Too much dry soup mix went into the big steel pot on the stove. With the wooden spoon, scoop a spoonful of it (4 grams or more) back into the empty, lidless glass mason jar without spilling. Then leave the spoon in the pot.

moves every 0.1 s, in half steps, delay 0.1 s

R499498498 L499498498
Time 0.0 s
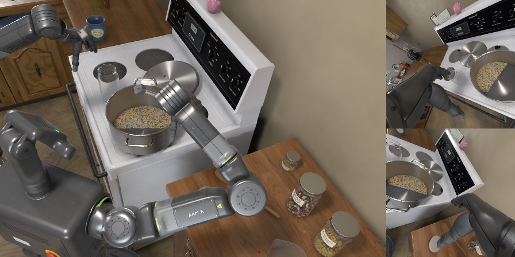C549 R501687421500600500533500594096t515488623i521606624m504606625r487607622l472604602e545678353 L416676478500600500467500406096t515512623i521394624m504394625r487393622l472396602e338663444

Rm500498500
Ri498500500m500481499r500489501l500498501
Ri496500500m500456485r500458494l502476507
R497498500i495500500m502444462r502436467l506446496
Rm502457456r503448447l507438468
Ri498500500m502481467r502476454l504461454
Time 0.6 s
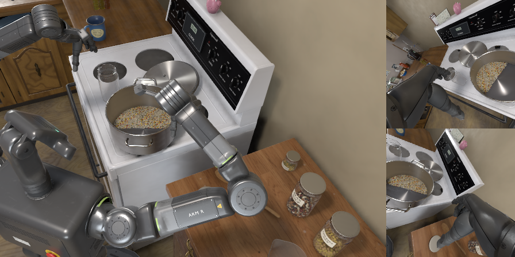C549 R501687421500600500533500594077t515488623i517605624m505554601r488552605l476565606e545678353 L416676478500600500467500406096t515512623i521394624m504394625r487393622l472396602e338663444

Rr501496475l502487462
Rm500499493l500501484
Ri499499500m500500496r500500496l501500495
R503502498t500506501i499494501l501500497
R514506495500502500500t500511501i500489501
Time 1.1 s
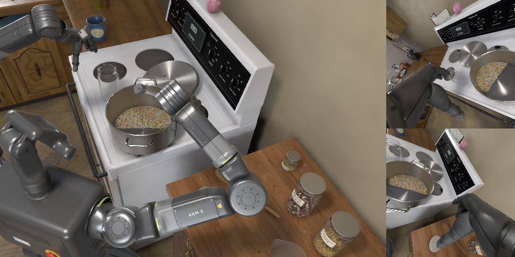C549 R501687421500600500533500594071t515488623i515604624m506544575r490540567l479539561e545678353 L416676478500600500467500406096t515512623i521394624m504394625r487393622l472396602e338663444

R531516492500506500500t500512501i500486499l500500499
R551526488500508500500t500511499i500487493
R567538483501508502500t500510494i500487486
R579544482501510502500t500512486i501488484
R585546480500512500500t500511484i501489489
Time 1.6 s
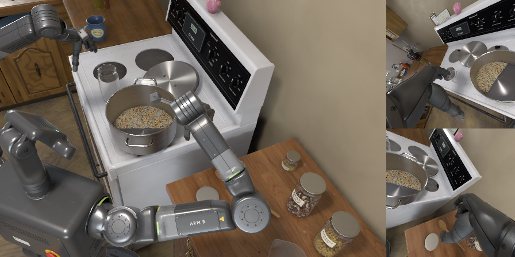C549 R514694418499600500539501592042t515506621i515582615m506544575r490540566l479539560e548685345 L416676478500600500467500406096t515512623i521394624m504394625r487393622l472396602e338663444

R587548481502514499500t501510488i502490496
R584548483503514500500t501511494i501493499
R583546482502512499500t501511498i500495500
R586546482500512500500t501510499i500495500
R584546483500512500500t500503498i501494498m500500498r500500499l500500499
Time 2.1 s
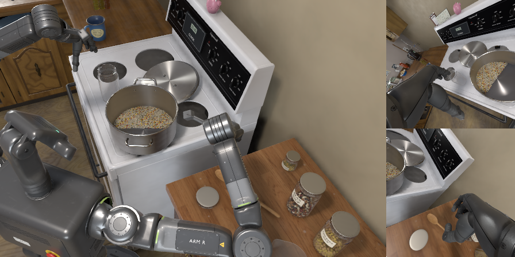C549 R537707413498600501549500587019t517523607i517570608m506544575r490540566l479539560e549696328 L416676478500600500467500406096t515512623i521394624m504394625r487393622l472396602e338663444

R584546483500514500500t500496500i500498500m500500499r500500501l501500500
R583546482502514499500t500499500i500499500
R581550483503512500500t501502501m500500501r500500501
R575552485503510500500
R562560487500510500500t500505498i501494498m501500500r500500499l500500499
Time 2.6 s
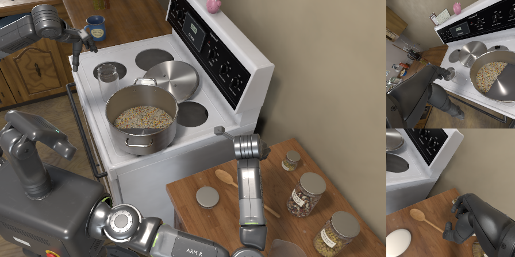C549 R560721408497600502559500581015t517526607i517566608m506544574r490540566l479539560e546702316 L416676477500600500467500406096t515512623i521394624m504394625r487393622l472396602e338663444

R543570491500508500500t501513495i503487494m500500497r500500497l500500497
R524582495t500501500i500501500m500500501r500500499l499500500
R509592499i499505502m500500501r500500501l500500501e493512480 Le500500500
R500598500m500500502
R498596501
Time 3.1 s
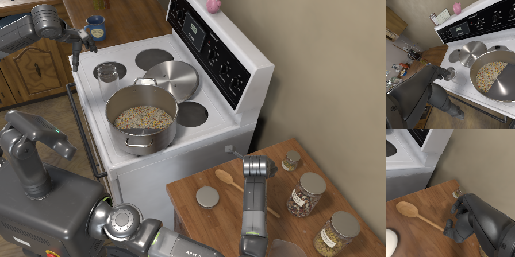C549 R569743407497600502562500578009t518530606i518565607m506544574r490540566l478539559e544704309 L416676477500600500467500406096t515512623i521394624m504394625r487393622l472396602e338663444

R497594500
R496582501t500499500
R497560500
R497540500
R497520500
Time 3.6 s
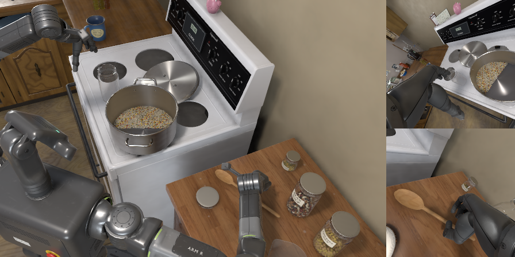C549 R569765406497600502562500578012t518528606i518566608m506544574r490540566l479539560e544704309 L416676477500600500467500406096t515512623i521394624m504394625r487393622l472396602e338663444

hold
R498498501
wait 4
R498494501
hold
hold
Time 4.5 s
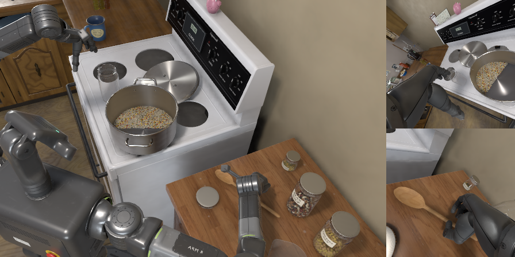C549 R569767407497600502563500578012t518528606i518566608m506544574r490540566l479539560e544704309 L416676477500600500467500406096t515512623i521394624m504394625r487393622l472396602e338663444

hold
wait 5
R499506498500502500500
R499516496
R500526497
R500528497
